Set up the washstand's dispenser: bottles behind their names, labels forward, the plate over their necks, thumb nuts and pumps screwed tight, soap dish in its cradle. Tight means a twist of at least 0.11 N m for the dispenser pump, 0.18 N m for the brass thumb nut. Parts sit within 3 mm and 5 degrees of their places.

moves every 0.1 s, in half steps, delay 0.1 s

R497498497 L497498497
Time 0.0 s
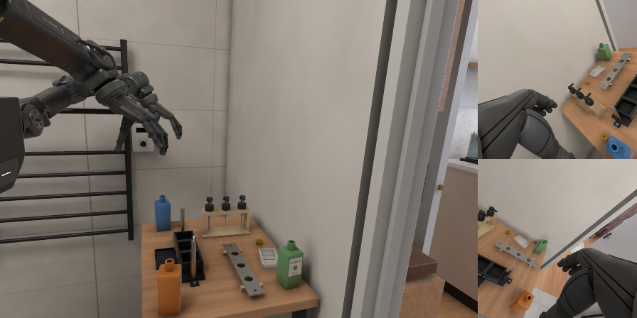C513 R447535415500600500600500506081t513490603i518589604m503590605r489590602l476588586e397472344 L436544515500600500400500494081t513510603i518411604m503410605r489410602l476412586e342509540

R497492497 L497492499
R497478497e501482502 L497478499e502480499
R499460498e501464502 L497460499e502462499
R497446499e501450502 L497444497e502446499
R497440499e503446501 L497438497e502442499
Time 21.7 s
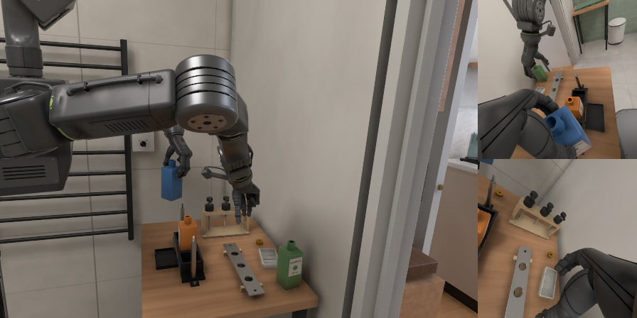C513 R509586446509598484525513596066t513500605i520578606m505578606r492534556l482533550e486503367 L451567483472596491415480549045t513491604i520434605m506433605r491464547l482464543e383509544

R633504444494406487500e507602483 L564478380497420499500
R631512438494404487500 L569494370497412499500
R611520447496416489500 L570520366499410498500t501478497
R582524461499434490500 L566544373499414498500
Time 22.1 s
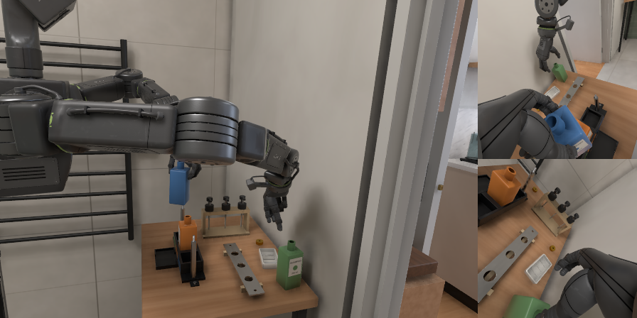C513 R530587438522597487479518596066t513500605i520578606m505578606r492534556l482533550e487517363 L461564464478596480402480509045t514491604i520434605m505433605r491464547l482464543e400500536

R548520478499458492500 L551576397499432496500
R523512488 L535600428499450496500
L518618458e566580449
L506626481t500478497e543582465
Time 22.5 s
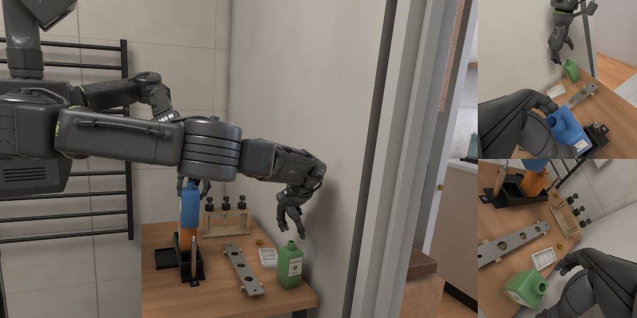C513 R539590434528596493458519589066t513500605i520578606m505578606r492534556l482533550e487524367 L470575449487596474405481475045t514491605i520434605m505433605r491464547l482464543e420503520

L498614494e525574481
L496596499e515568489
L497562503500498500500e506546494
Le503526497
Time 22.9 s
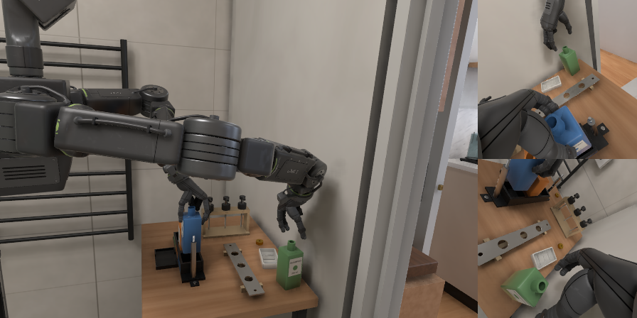C513 R539590434529596493457519588066t513500605i520578606m505578606r492534556l482533550e487524368 L471592447489596473406481471045t513491605i520434605m505433605r491464547l482464543e426515516

L496514501
hold
L496500501
hold
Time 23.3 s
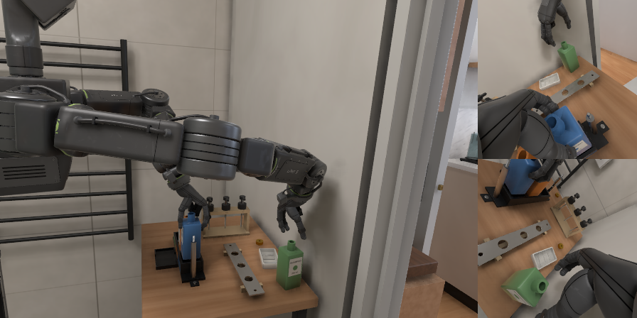C513 R539590434529596493457519588066t513500605i520578606m505578606r492534556l482533550e487524368 L471595447489596473406481471045t513491605i520434605m505433605r491464547l482464543e426518516

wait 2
R494498502 L497498503
R493496504 L495498504
hold
L495498504
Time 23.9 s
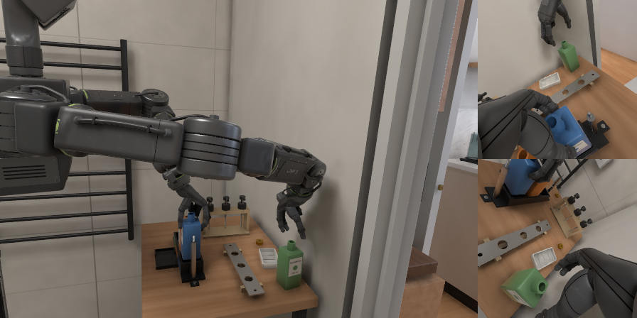C513 R539590434529596493458519588066t513500605i520578606m505578606r492534556l482533550e487524368 L470596447489596473406481471045t513491605i520434605m505433605r491464547l482464543e426518516

hold
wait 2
L498498501499500498500
L498502501
L498516501501500497500
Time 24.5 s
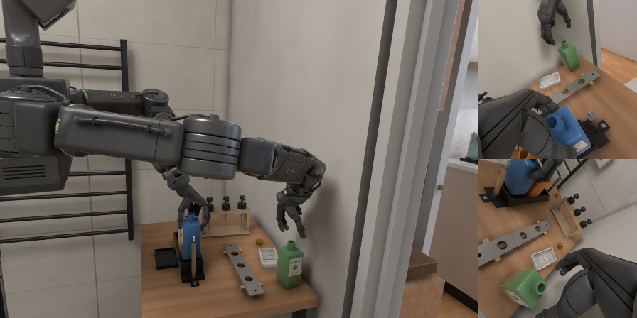C513 R539590435529596493457519588066t513500605i520578606m505578606r492534556l482533550e487524368 L470596448489596473406481471045t513491605i520434605m505433605r491464547l482464543e426518516

L496532501
L496546501
L496550501t500484498i499509499m500507498e504534492
L496540501t500494500i500503500m500503500e504524492
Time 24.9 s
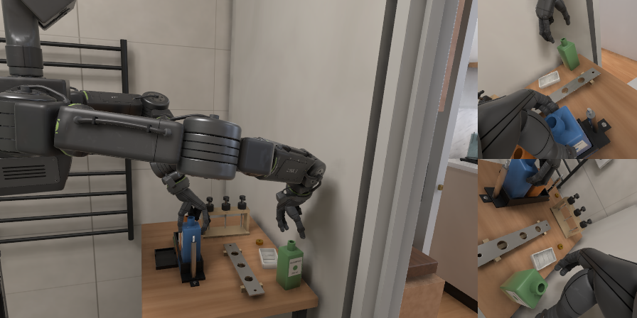C513 R539590434529596493457519588066t513500605i520578606m505578606r492534556l482533550e487524368 L470600448490596474406482471045t513491605i520434605m505433605r491464547l482464543e426521516

L498524501t500501500i500499500m500499500
Lt500501500i500499500m500499500
Lt500501500i500498500m500499500
Lt501501500i500498500m500498500
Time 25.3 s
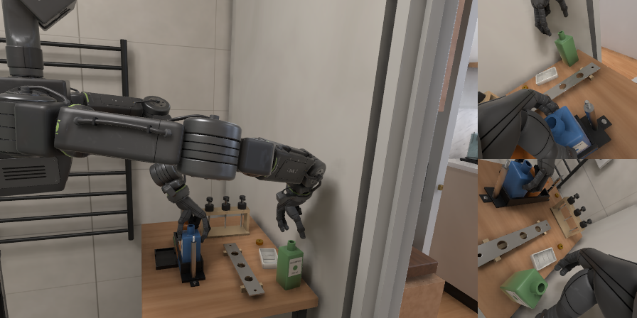C513 R539590435529596493457519588066t513500605i520578606m505578606r492534556l482533550e487524368 L470605448490596474406482471049t512493605i520432605m505431605r491464547l482464543e427524515

Lt501505500i500494500m500495500r500501501l500501501
Lt500505500i500494500m500494500l500500502
Lt500503500i500495500r500501505l500501503
R496502499 L496496501t500500499r500501504l501502505
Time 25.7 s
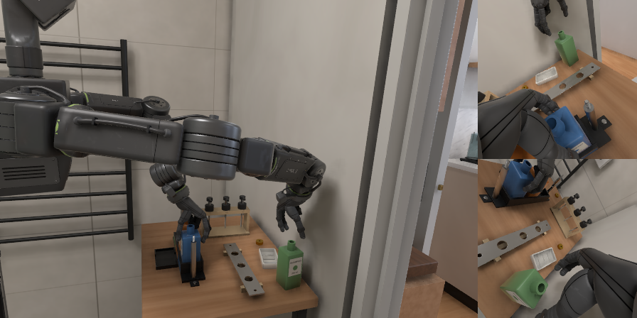C513 R539590434529596493457519588066t513500605i520578606m505578606r492534556l482533550e487524368 L470605448490596474406482471058t513497605i520427605m505427605r491465548l481465544e427524515

R495518497 L496478501t500499500
R494538496t500502500i500499500m500498500 L496456501r500500504l500500502
R494558496t500504500i500497500m500495500 L497434503r500500504l500500501
R493572498i500497500 L499420509500504500500r500500502l500500501e488440516
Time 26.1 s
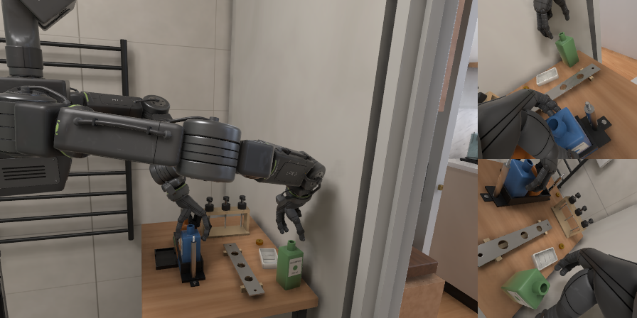C513 R539592434529596493457519588065t513500605i520578606m505578606r492534556l482533550e487525368 L470603448490596474406482470060t513498605i520425605m505425605r491466552l482467548e426523515

R493574498t500504500i500497500m500495500 L502408537503516497500r500500501e469424535
R496566499t500504500i500497500m500495500 L504402570507530496500e448412553
R496544499500502500500i500497500m500495500 L506406609513544494500l501500501e422414571
Rt500503500i500497500m500498500 L506416637514554491500e403418578
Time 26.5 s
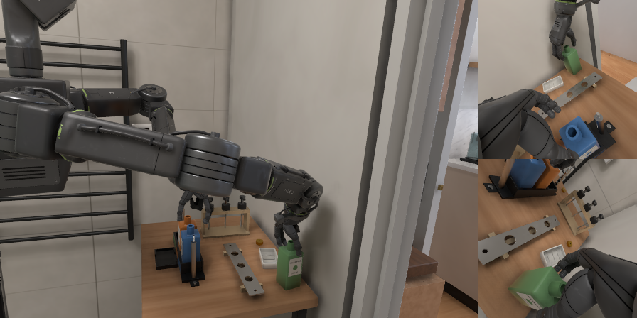C513 R538604434528596493457519588055t513505605i520574606m505572606r492534556l482533550e487532370 L471590452489596476404483476060t513497605i520425605m505425605r491466555l482467549e423513520

Rt500503500i500496500m500501500 L506430654515560489500e391432578
Rt500504500 L508440661515564487500e391444567
Rt500499500i500496500 L510450667514566485500e391478565
Rt500499500i500501500m500499500 L511460669513566483500e398512561
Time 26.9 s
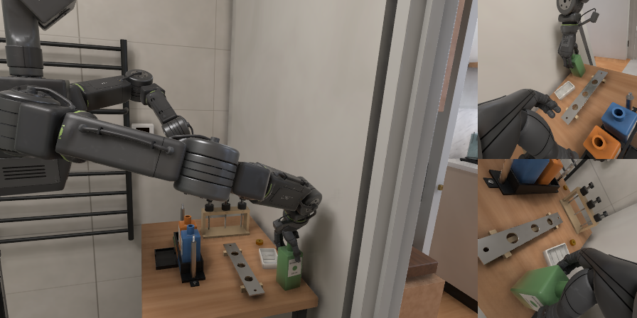C513 R538607434528596493458519589050t513508605i520570606m505571606r492534556l482533550e486533371 L472579474488598487401489505060t513497605i520424605m505425605r491466555l482467550e407501532

Rt500507500i500497500m500495499r500500499 L510472667513566481500
Rt501517498i500493499m500491498r500500497l500500498 L508484661512564479500
Rt501522497i499489499m500490498 L505498633509554482500
Rl501500498 L503510600506540486500
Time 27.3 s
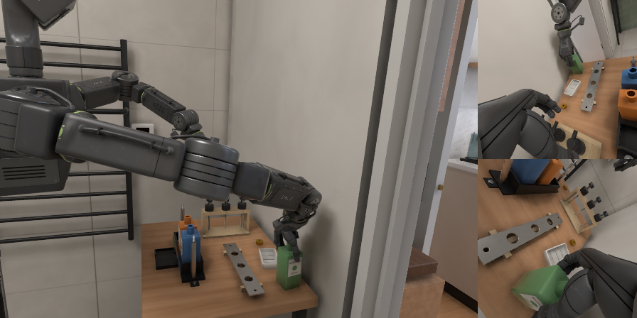C513 R538607434528596493458519589047t513509605i520569606m505568605r492534555l482533549e486533371 L474574500494600496407496537060t513497605i520424605m505425605r491466555l482467550e391504541

Rt501522496i499488499m500489498r500500498l501501498 L500514559503524491500
Rr500500498 L499510530503514495500
R497496499r500500498l500500498
R497490499r499500498l500500498 L498500501502502499500
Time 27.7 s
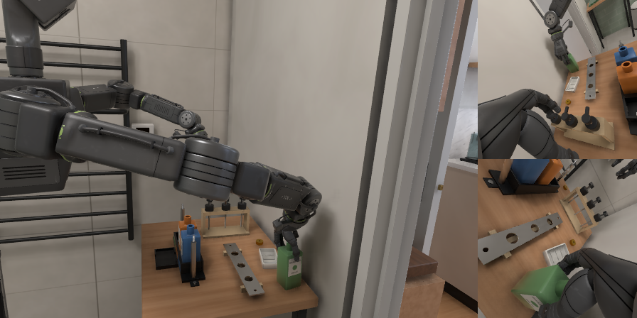C513 R538607434528596493458519589045t513510605i520568606m506567605r492534552l483534547e486533371 L475575513500600499415500553060t513497605i520424605m505425605r491466555l482467550e386511544

R494472500500502500500
R487450506500506500500r500500498l500500498
R468422517500518500500e507440475
R443402531500534500500i499488498r500501498l500501498e503418463 L496498499
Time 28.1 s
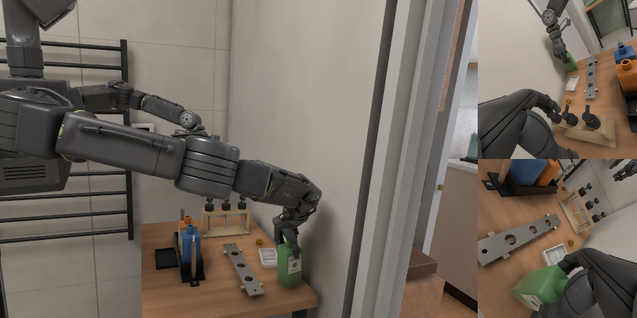C513 R538604434528596492459519589045t513510605i520568606m506568605r492534550l482534545e487532370 L475575514500600500416500554060t513497605i520424605m505425605r491466555l482467550e386511544

R418394545500550500500e502402468 Le504500499
R398396556500562500500e498398480
R384402565500568500500e496392508
R377410569503574501500r500501499
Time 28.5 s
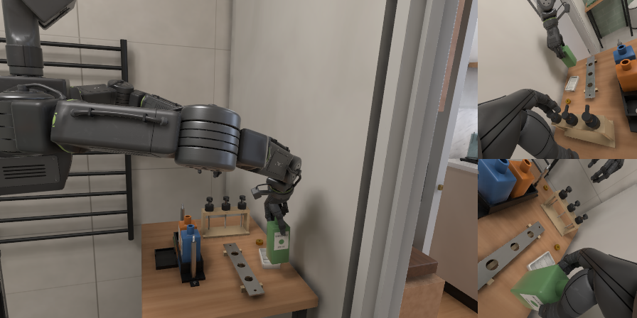C513 R528589440527595486479520596045t513510605i520568605m506568605r492535548l482535543e487518364 L475575514500600500416500554060t513497605i520424605m505425605r491466555l482467550e386511544

R374418570503578501500
R370426572503580501500
R370432574503582501500
R368438574503584501500e483434604
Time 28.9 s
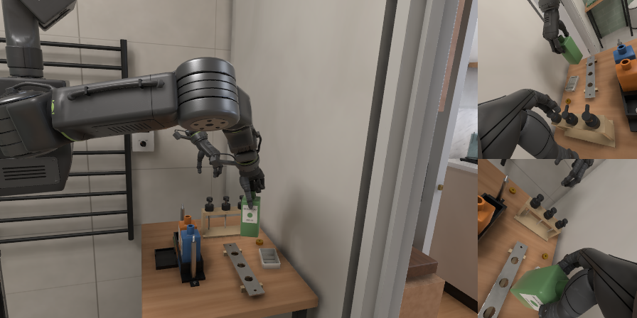C513 R509576451519595477518520596045t513510605i520568605m506568605r492535547l482535543e486502369 L475575514500600500416500554060t513497605i520424605m505425605r491466555l482467550e386511544

R367446577502586499500e477444623
R365454577502588499500e467450639
R361468579502590499500e456462651
R361482577502588499500e440466658
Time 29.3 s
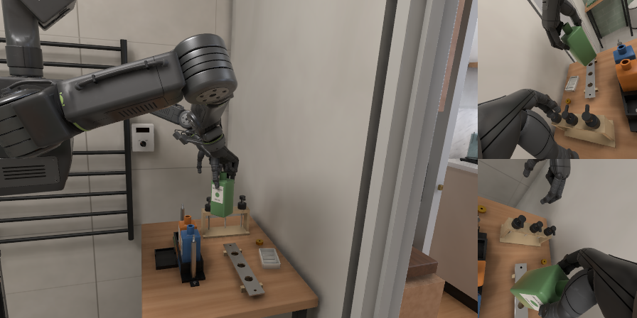C513 R488568462507595471558520579045t513510605i520568605m506568605r492536547l482535543e483493386 L475575514500600500416500554060t513497605i520424605m505425605r491466555l482467550e387511544

R366508573502584499500e434488658
R380534564500576500500e441524643
R407568549500560500500e460560616
R436596531500540500500e479584585
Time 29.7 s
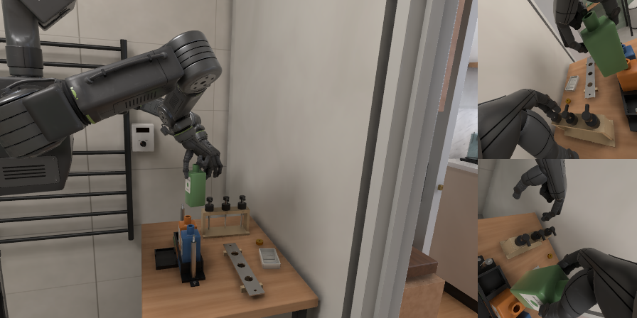C513 R468568474494595471587519546045t513510605i520568605m506568605r492536547l482535543e474489410 L475575514500600500416500554060t513497605i520424605m505425605r491466555l482467550e387511544

R465614516502522499500e495598556
R484620503e505604534
R491608499e507598521
R497588497e506578511
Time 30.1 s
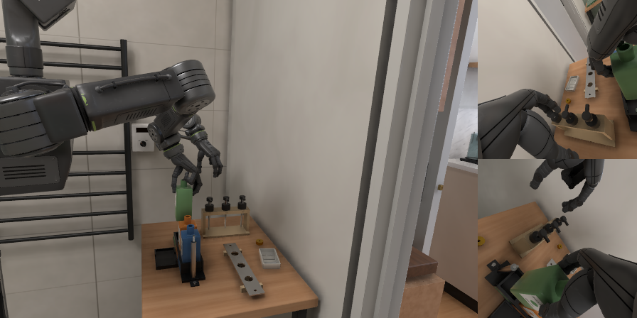C513 R460584479489595472593519530045t513510605i520568605m506568605r492536547l482535543e472503421 L475575514500600500416500554060t513497605i520424605m505425605r491466555l482467550e387511543

R497556497e504554505
Re503530501
hold
hold
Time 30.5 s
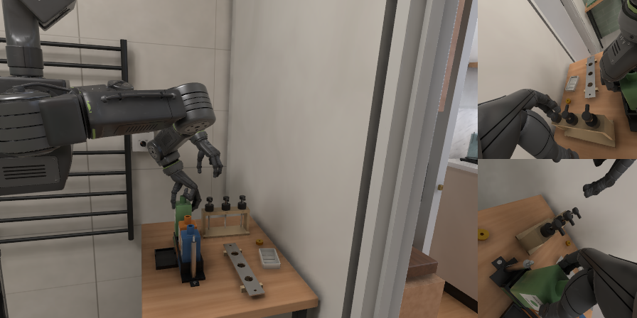C513 R459595479489596473594519530045t513510605i520568605m506568605r492536547l482535543e472513423 L475575514500600500416500554060t513497605i520424605m505425605r491466555l482467550e387511544

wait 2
L499498496
hold
R501498496 L499498492
R500498494 L501498491
hold
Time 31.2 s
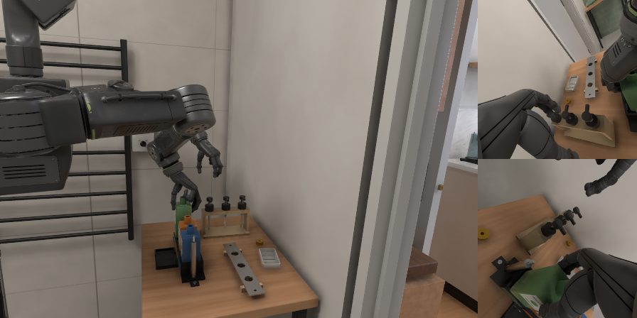C513 R459595478489596473594519530045t513510605i520568605m506568605r492536547l482535543e472513423 L475575514500600500416500554060t513497605i520424605m505425605r491466555l482467550e387511544

hold
hold
hold
R503498501499500498500
R505500503501498496500
